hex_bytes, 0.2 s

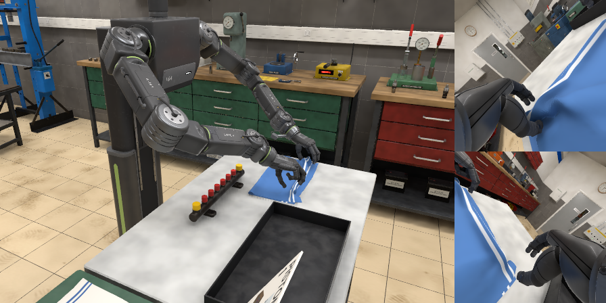R 212 535 991, 29 96 0, 96 -29 1, 37, tips 13 15 104, 20 64 105, 5 64 105, -8 34 55, -18 33 50. L 329 582 1261, 26 94 -22, -71 34 61, 37, tips 13 -14 103, 20 -64 106, 6 -64 105, -8 -34 55, -18 -33 50. Base. Camera 603, 0 40 92, 100 -1 0

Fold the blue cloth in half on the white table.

7FD7FE7FF8008008008A98008008008008008008008008008008008008008008008047EB80B8008008006EF80080E805800800800800800800800800800800800800800800800
